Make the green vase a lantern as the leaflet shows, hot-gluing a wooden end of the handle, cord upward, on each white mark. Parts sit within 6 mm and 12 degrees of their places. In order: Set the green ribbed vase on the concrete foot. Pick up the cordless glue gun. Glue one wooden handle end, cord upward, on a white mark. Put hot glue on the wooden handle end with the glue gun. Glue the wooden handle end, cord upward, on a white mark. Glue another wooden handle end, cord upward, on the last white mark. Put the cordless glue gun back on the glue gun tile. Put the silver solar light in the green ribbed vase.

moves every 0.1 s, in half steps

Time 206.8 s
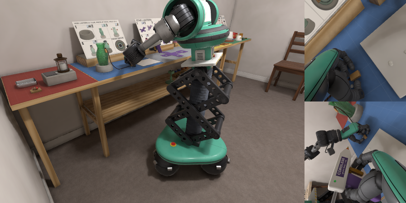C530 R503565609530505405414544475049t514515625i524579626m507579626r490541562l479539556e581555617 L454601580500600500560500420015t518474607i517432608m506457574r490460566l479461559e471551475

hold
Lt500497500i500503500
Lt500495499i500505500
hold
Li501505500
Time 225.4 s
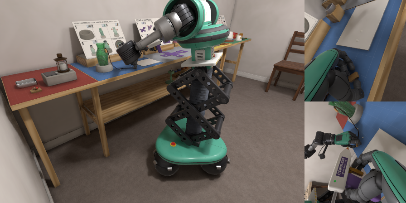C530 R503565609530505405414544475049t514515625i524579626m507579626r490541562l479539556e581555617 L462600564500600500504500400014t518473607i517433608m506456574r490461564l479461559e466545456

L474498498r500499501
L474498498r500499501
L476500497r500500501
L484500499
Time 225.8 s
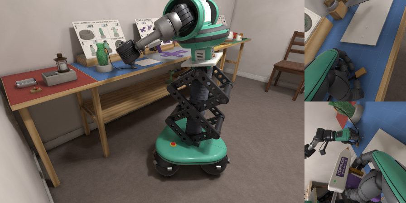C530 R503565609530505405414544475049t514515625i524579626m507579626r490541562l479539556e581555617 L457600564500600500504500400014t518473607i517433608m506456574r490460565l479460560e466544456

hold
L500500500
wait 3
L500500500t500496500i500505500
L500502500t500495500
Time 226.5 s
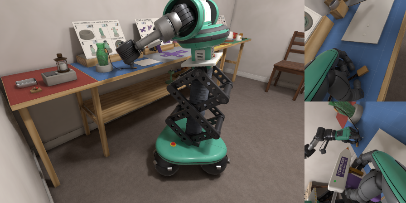C530 R503565609530505405414544475049t514515625i524579626m507579626r490541562l479539556e581555617 L456601564500600500504500400013t518473607i517433608m506456574r490460566l479461560e466544457

Li501505500
Li501505500
Li501505500
Lt500499500i500505500
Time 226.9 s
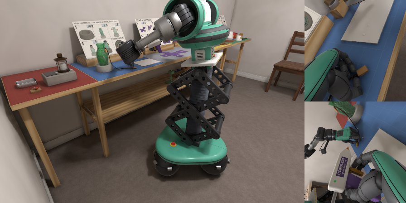C530 R503565609530505405414544475049t514515625i524579626m507579626r490541562l479539556e581555617 L456601564500600500504500400005t518468607i518440608m506456574r490460566l479461560e466545457

Lt500497500i500505500
Lt500496500i500505500
Lt500496500i501505500
Li501505499
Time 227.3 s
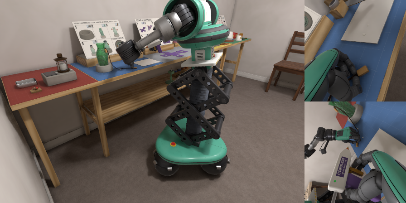C530 R503565609530505405414544475049t514515625i524579626m507579626r490541562l479539556e581555617 L456601564500600500504500400000t518465607i519445609m506456574r490460566l479461560e466545457

Lt500497500i501505499
Lt500497499i501505498
Lt500496499i501505498
Lt500495499i501505498
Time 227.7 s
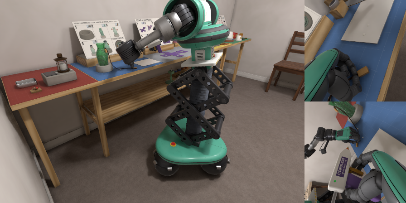C530 R503565609530505405414544475049t514515625i524579626m507579626r490541562l479539556e581555617 L456601564500600500504500400000t518463607i520448609m506456574r490460566l479461560e466545457

Lt500495497i500505496
L504500501t500490494i501510493m500500497r500500497l500500497
L507498501t501488492i502512491
L511498502m500500497l501500497
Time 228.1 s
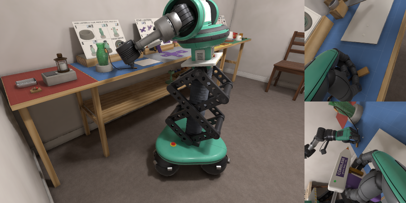C530 R503565609530505405414544475049t514515625i524579626m507579626r490541562l479539556e581555617 L457601564500600500505500400000t518462606i520448608m506456572r490460564l479460557e466545457

L511496502m500500497r500500497l501499498
L514496502t501486492i502514491m500500497l501499498
L516496504t502484490i503516489m500500497r500500497l500500498
L516496504t503481488i504517487m500500497r500500497l500500498
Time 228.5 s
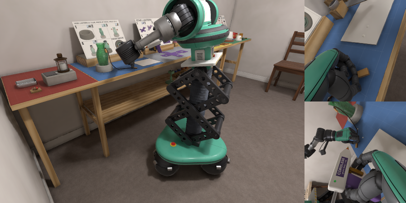C530 R503565608531504405414545475049t514515625i524579626m507579626r490541562l479539556e581555617 L457601564500600500505500400000t517462607i520449608m506456569r491460561l479460555e466545457

Lt503479485i504519484m500500497l500500498
Lt504477483i505521482m500500497r500499497l500499498
Lt504476482i505521481m500500497l500499498
L516498504t504476483m500500497
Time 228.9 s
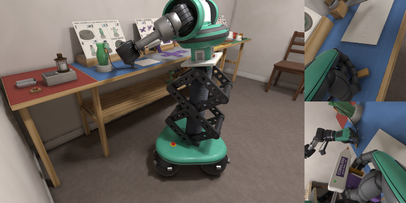C530 R503565609530504405414545475049t514515625i524579626m507579626r490541562l479539556e581555617 L457600564500600500505500400000t517462606i519450608m506456565r491460557l479459552e466545457

L517500505m500499498r499499499l500499499
L520500505i505521481l500499499
Lt504476482r499499499
Lr500498499
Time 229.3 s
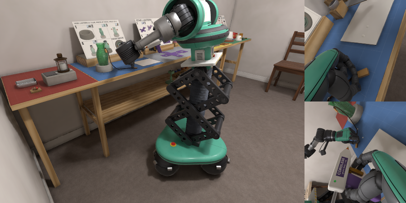C530 R503565609530504405414545475049t514515625i524579626m507579626r490541562l479539556e581555617 L457601564500600500505500400000t517462607i519450608m506455563r490459556l478458551e466545457

hold
L520498505
hold
L523498505
hold
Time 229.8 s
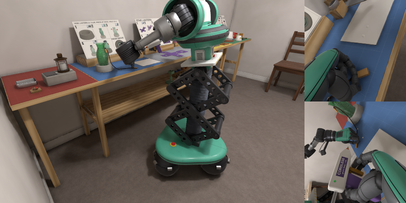C530 R503565609530504405414545475049t514515625i524579626m507579626r490541562l479539556e581555617 L457601564500600500505500400000t517462607i519450608m506455563r490457556l478458551e466545457

L524498506
L526498508
hold
hold
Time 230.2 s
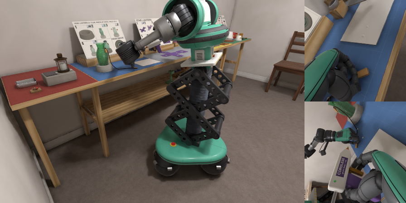C530 R503565608531504405414545475049t514515625i524579626m507579626r490541562l479539556e581555617 L457601564500600500505500400000t517462607i519450608m506455563r490457556l478458551e466545457

L527498506
L530498506
L531498508
L533498509
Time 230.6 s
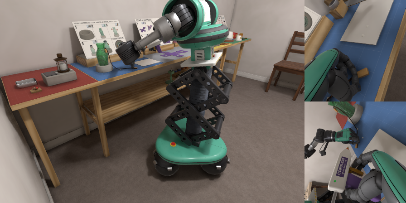C530 R503565608531504405414545475049t514515625i524579626m507579626r490541562l479539556e581555617 L458601564500600500506500400000t517462607i519450608m506455563r490457556l478458551e466545457

hold
hold
L524498506
L516498504
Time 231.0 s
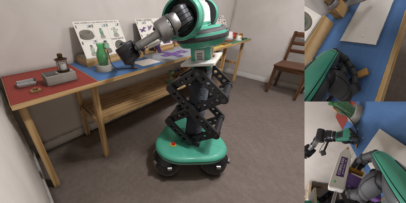C530 R503565608530504405414545475049t514515625i524579626m507579626r490541562l479539556e581555617 L457601564500600500505500400000t517462607i519450608m506455563r490457556l478458551e466545457

L509496503
L504496501
L504498501
Li505522481
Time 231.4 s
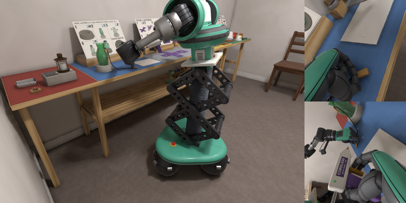C530 R503565609530505405414544475049t514515625i524579626m507579626r490541562l479539556e581555617 L457601564501600500505500400000t517462607i519450608m506455563r490457556l478458551e466545457

hold
hold
L507498490501514501500e494490492
L508498477501528501500
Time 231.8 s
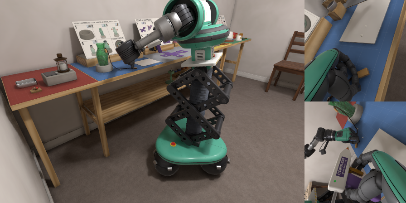C530 R503565609530504405414545475049t514515625i524579626m507579626r490541562l479539556e581555617 L457601563500600500499500400000t517462607i519450608m506455563r490457556l478458551e466544456

L506498467500534500500
L503498467500534500500t504477484i505520483
L500498467500536500500t504475482i505522481
L498498468500536500500t503479485i504519484m500500499
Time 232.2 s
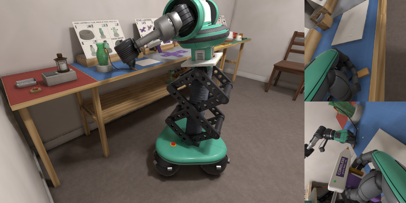C530 R503565609530505405414544475049t514515625i524579626m507579626r490541562l479539556e581555617 L457601556500600501474501404000t517462607i519450608m506455563r490457556l478458551e465542452

L495498468500536500500t503483489i504516488m500499498r499499498l500500499
L493500466500534500500t502487493i503512492
L490500466500534500500r500499499
L486500468499534499500m500500501r500500501
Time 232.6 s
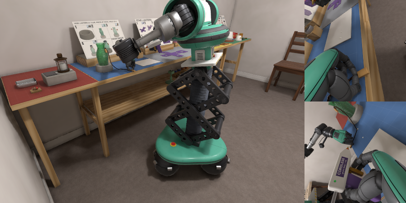C530 R503565609530505405414544475049t514515625i524579626m507579626r490541562l479539556e581555617 L456601550500600501451501413000t517463608i519449609m506454561r490456554l478458550e465541450

L485500472499534499500t502486492i503512491m500501501l500500501
L487498476499530501500
L491498483499518501500
L496500493500508500500
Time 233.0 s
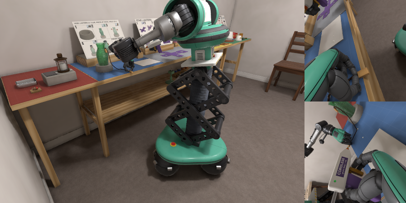C530 R503565609530504405414544475049t514515625i524579626m507579626r490541562l479539556e581555617 L453601545500600500436500423000t517463608i519449609m506455562r490457556l477458551e465541452

hold
Lm500500501
hold
L504500498
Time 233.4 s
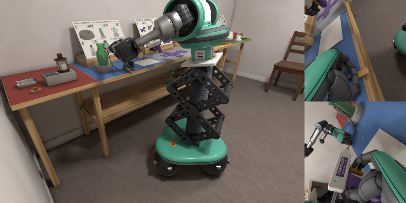C530 R503565609530505405414544475049t514515625i524579626m507579626r490541562l479539556e581555617 L453601545500600501436501423000t517463608i519449609m506455563r490457556l477458551e465541452

L507500496
L508500494
L510500493t502484490i503514489
L514500491t503481488i504516487
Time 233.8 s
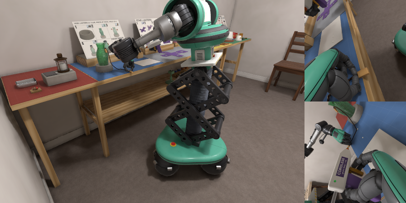C530 R503565609530504405414545475049t514515625i524579626m507579626r490541562l479539556e581555617 L453601545500600501436501423000t517463608i519449609m506455563r490457556l477458551e465541451

L515500490t503479486i504518485
Lt504477484i505520483
Lt504476482i505521481
Lt504475481i505522480
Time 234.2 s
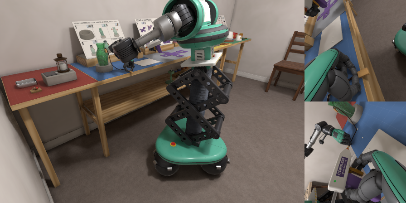C530 R503565609530504405414545475049t514515625i524579626m507579626r490541562l479539556e581555617 L453600545500600501436501423000t517462607i519449608m506455563r490457556l477458551e465541450

hold
hold
L518500490
L519500488
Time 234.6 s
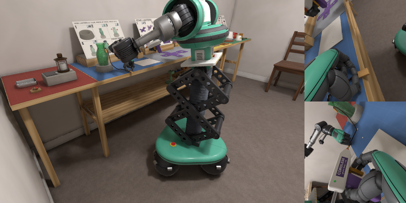C530 R503566609530504405414545475049t514515625i524579626m507579626r490541562l479539556e581555617 L453600545500600501436501423000t517462608i519449608m506455563r490457556l477458551e465541450

L522502488
L524502487
Li506522480
Lt507475480
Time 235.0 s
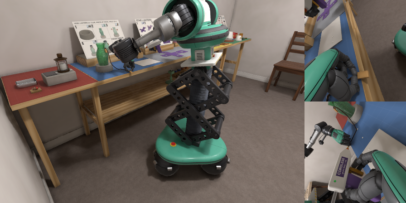C530 R503566609530504405414545475049t514515625i524579626m507579626r490541562l479539556e581555617 L454600544500600501436501423000t514461608i519450608m506455563r490457556l477458551e465541449

hold
Li506522480
hold
L515500492
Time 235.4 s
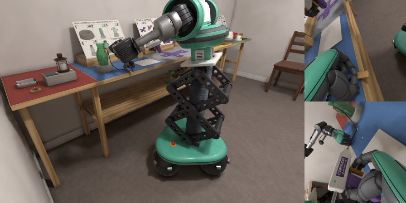C530 R503566609530504405414545475049t514515625i524579626m507579626r490541562l479539556e581555617 L454600544500600501436501423000t514461608i519450608m506455563r490457556l477458551e465541449

L513500495
L510500495
L508500497
L508500497
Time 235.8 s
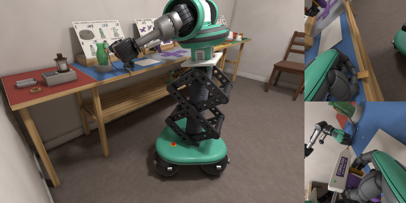C530 R503565609530504405414545475049t514515625i524579626m507579626r490541562l479539556e581555617 L454600545500600501436501423000t514461608i519450608m506455563r490457556l477458551e465541450

L508500497e497494497
hold
hold
R484498485500502489500
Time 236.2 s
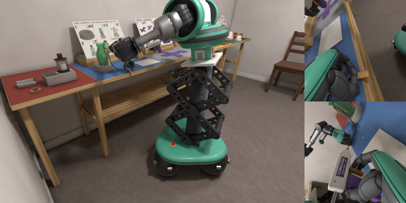C530 R503565609530504405414545475049t514515625i524579626m507579626r490541562l479539556e581555617 L454600545500600501436501423000t514461608i519450608m506455563r490457556l477458551e464540451

R465496473499504477500
R449496461499506472500
R443494455500508467500
R441496452500510465500
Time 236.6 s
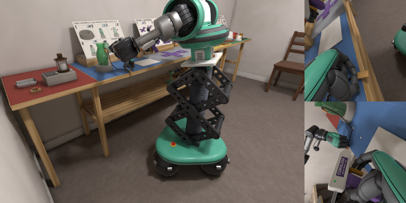C530 R492565601526497404425563478049t515515624i524579626m507579626r490541562l479539556e575555616 L454600545500600501436501423000t514461608i519450608m506455563r490457556l477458551e464540451

R441496455500510465500
R442496454499510463500
R441494452500508465500
R441494452500508465500
